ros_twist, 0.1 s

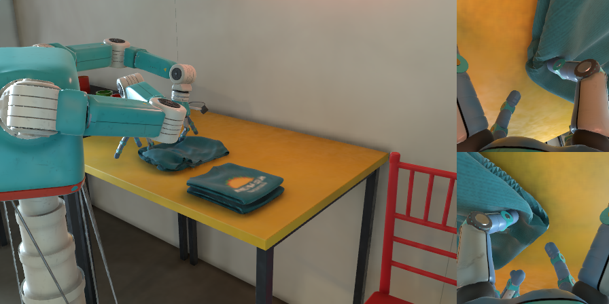R 317 174 34, 14 17 -98, -34 93 12, 50, tips 0 -32 123, 96 0 108, 0 32 123, -97 0 108. L 436 255 31, -20 -9 -98, 45 -89 -1, 50, tips 0 32 123, 96 0 109, 0 -32 123, -94 0 111. Base. Camera 124 -1201 534, 31 88 -36, 94 -33 -1

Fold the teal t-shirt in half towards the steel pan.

right_twist: {linear: {x: 0.003, y: 0.001, z: 0.020}, angular: {x: 0.00, y: 0.00, z: 0.00}}
right_gripper: {position: 0.050}
right_thumb: {thumb_x: 0.000, thumb_y: 0.000, thumb_z: 0.000}
right_index: {index_x: 0.000, index_y: 0.000, index_z: 0.000}
right_middle: {middle_x: 0.000, middle_y: 0.000, middle_z: 0.000}
right_ring: {ring_x: 0.000, ring_y: 0.000, ring_z: 0.000}
left_twist: {linear: {x: 0.000, y: 0.002, z: 0.018}, angular: {x: 0.00, y: 0.00, z: 0.00}}
left_gripper: {position: 0.050}
left_thumb: {thumb_x: 0.000, thumb_y: 0.000, thumb_z: 0.000}
left_index: {index_x: 0.000, index_y: 0.000, index_z: 0.000}
left_middle: {middle_x: 0.000, middle_y: 0.000, middle_z: 0.000}
left_ring: {ring_x: 0.000, ring_y: 0.000, ring_z: 0.000}
cmd_vel: {linear: {x: 0.000, y: 0.000}, angular: {z: 0.00}}
